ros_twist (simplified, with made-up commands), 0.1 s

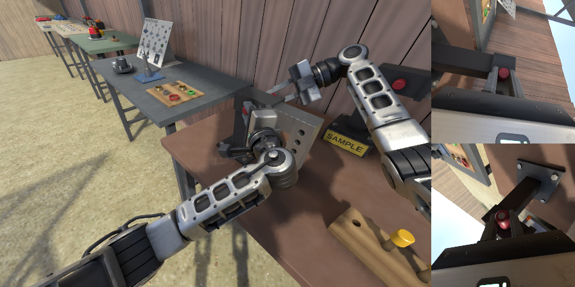R 591 -224 182, 19 82 -53, -52 -38 -77, 25. L 525 -136 183, 100 2 0, 0 -1 100, 22. Base. Camera 123 -7 419, 76 -8 -65, -11 -99 0

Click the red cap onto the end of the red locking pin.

right_twist: {linear: {x: -0.032, y: 0.046, z: -0.001}, angular: {x: 0.00, y: 0.08, z: 0.08}}
right_gripper: {position: 0.015}
left_twist: {linear: {x: 0.017, y: -0.033, z: 0.000}, angular: {x: 0.00, y: 0.00, z: -0.09}}
left_gripper: {position: 0.013}
cmd_vel: {linear: {x: 0.000, y: 0.000}, angular: {z: 0.00}}
